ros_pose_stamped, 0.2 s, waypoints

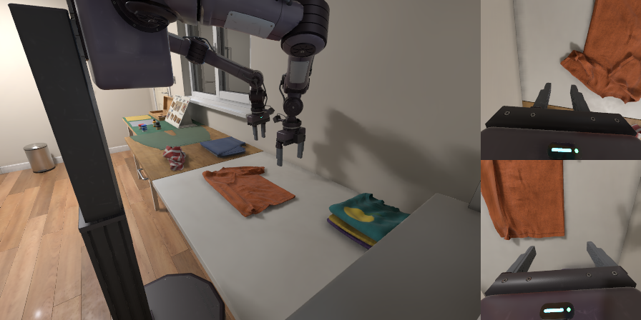R 538 -151 975, 4 0 -100, 100 2 4, 103. L 620 143 980, 11 0 -99, -99 -2 -11, 38. Base. Camera -63 -700 1305, 51 77 -39, 83 -56 -1
right_pose: {position: {x: 0.5382, y: -0.1512, z: 0.9750}, orientation: {x: 0.699, y: 0.715, z: 0.014, w: 0.017}}
right_gripper: {position: 0.1029}
left_pose: {position: {x: 0.6199, y: 0.1431, z: 0.9804}, orientation: {x: -0.714, y: 0.698, z: -0.039, w: 0.038}}
left_gripper: {position: 0.0383}
base: {forward: 0.0000, left: 0.0000, turn_left: 0.000}

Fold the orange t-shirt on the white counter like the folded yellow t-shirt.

right_pose: {position: {x: 0.5417, y: -0.1512, z: 0.9724}, orientation: {x: 0.699, y: 0.715, z: 0.013, w: 0.016}}
left_pose: {position: {x: 0.6229, y: 0.1430, z: 0.9774}, orientation: {x: -0.714, y: 0.698, z: -0.038, w: 0.037}}
base: {forward: -0.0005, left: 0.0000, turn_left: 0.000}
